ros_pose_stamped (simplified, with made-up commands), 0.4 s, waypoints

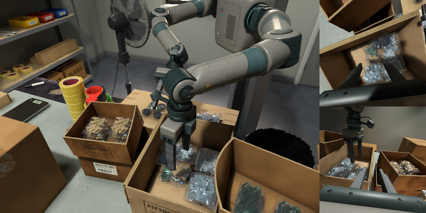R 671 408 246, 58 69 -42, 77 -64 -1, 46. L 688 604 188, 0 0 -100, -79 -61 0, 80. Camera 876 1017 714, -25 -77 -59, -94 34 -5
right_pose: {position: {x: 0.6706, y: 0.4077, z: 0.2456}, orientation: {x: -0.765, y: -0.355, z: -0.486, w: 0.229}}
right_gripper: {position: 0.0458}
left_pose: {position: {x: 0.6884, y: 0.6037, z: 0.1882}, orientation: {x: 0.896, y: -0.443, z: 0.002, w: 0.001}}
left_gripper: {position: 0.0805}

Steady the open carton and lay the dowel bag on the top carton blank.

right_pose: {position: {x: 0.6838, y: 0.4266, z: 0.2140}, orientation: {x: -0.765, y: -0.356, z: -0.486, w: 0.227}}
right_gripper: {position: 0.0394}
left_pose: {position: {x: 0.6887, y: 0.6056, z: 0.1628}, orientation: {x: 0.896, y: -0.443, z: 0.002, w: 0.001}}
